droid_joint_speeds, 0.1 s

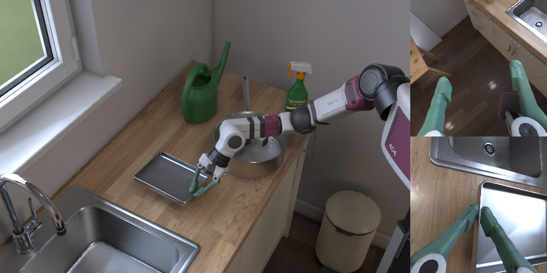R joints 22 31 66 -133 55 -49, 572 -294 82, 60 19 -77, 54 -81 22, 2. L joints 59 138 133 -55 86 60, 241 276 539, 63 25 -73, 32 -95 -4, 100. Torso joints 938. Camera 824 693 1267, -20 -70 -68, -96 27 1

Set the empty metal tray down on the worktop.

[0.16, -0.14, -0.85, 0.45, -0.33, -0.83, 1.00, 0.00, 0.01, 0.00, 0.00, -0.01, 0.00, 0.00, 0.000]
